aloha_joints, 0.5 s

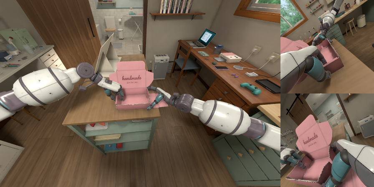R joints 57 61 -53 119 52 -15 81, 645 -95 28, 3 91 -42, 100 -4 0, 119, tips 21 -27 144, 30 146 143, 6 144 146. L joints 94 51 -73 105 105 -61 -48, 651 105 39, -1 -8 -100, 3 100 -8, 4, tips 21 -45 153, 23 -85 155, 9 -53 88. Torso joints 430. Base. Head -6 46. Camera 217 -9 525, 69 -7 -72, -10 -99 0
[1.640, 0.893, -1.282, 1.835, 1.831, -1.061, -0.832, 0.03, 0.021, -0.045, 0.153, 0.023, -0.085, 0.155, 0.009, -0.053, 0.088, 0.991, 1.065, -0.932, 2.072, 0.911, -0.255, 1.406, 1.00, 0.021, -0.027, 0.144, 0.030, 0.146, 0.143, 0.006, 0.144, 0.146, 0.430, 0.000, 0.000, 0.000, -0.105, 0.803]

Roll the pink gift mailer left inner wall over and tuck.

[1.639, 0.891, -1.283, 1.829, 1.834, -1.070, -0.833, 0.00, 0.022, -0.052, 0.152, 0.024, -0.078, 0.154, 0.009, -0.054, 0.092, 0.993, 1.064, -0.934, 2.070, 0.913, -0.255, 1.405, 1.00, 0.022, -0.028, 0.143, 0.030, 0.143, 0.145, 0.006, 0.144, 0.147, 0.430, 0.000, 0.000, 0.000, -0.107, 0.803]
